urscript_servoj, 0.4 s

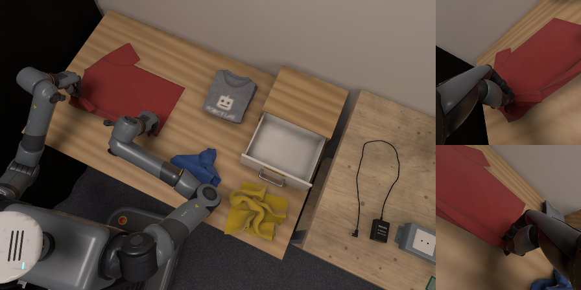R joints 42 33 -56 117 26 -101 81, 515 -29 57, -14 3 -99, 97 -18 -14, 0, tips 16 38 124, 24 52 125, 6 52 124, -13 47 121. L joints 24 26 -4 114 29 -104 12, 565 261 119, -14 3 -99, -97 17 15, 0, tips 14 -43 124, 23 -47 124, 6 -53 126, -13 -48 121. Torso joints 553. Base. Camera 173 -415 1196, 29 8 -95, 26 -97 0
servoj([0.7385, 0.5782, -0.9693, 2.0436, 0.4559, -1.7692, 1.4168]) # right
rq_move(255) # right
set_thumb([0.016, 0.038, 0.124]) # right
set_index([0.024, 0.052, 0.125]) # right
set_middle([0.006, 0.052, 0.124]) # right
set_ring([-0.013, 0.047, 0.121]) # right
servoj([0.4169, 0.4506, -0.0622, 1.9939, 0.5012, -1.8130, 0.2107]) # left
rq_move(255) # left
set_thumb([0.014, -0.043, 0.124]) # left
set_index([0.023, -0.047, 0.124]) # left
set_middle([0.006, -0.053, 0.126]) # left
set_ring([-0.013, -0.048, 0.121]) # left
set_torso([0.553])
set_base([0.000, 0.000, 0.0000])

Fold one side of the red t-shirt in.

servoj([0.7413, 0.5742, -0.9525, 2.0227, 0.4809, -1.7613, 1.4017]) # right
set_thumb([0.021, 0.069, 0.109]) # right
set_index([0.022, 0.033, 0.116]) # right
set_middle([0.006, 0.044, 0.120]) # right
set_ring([-0.013, 0.048, 0.121]) # right
servoj([0.4523, 0.4560, -0.0732, 1.9346, 0.5277, -1.8037, 0.1765]) # left
set_thumb([0.021, -0.071, 0.110]) # left
set_index([0.022, -0.033, 0.117]) # left
set_middle([0.006, -0.041, 0.120]) # left
set_ring([-0.012, -0.048, 0.121]) # left
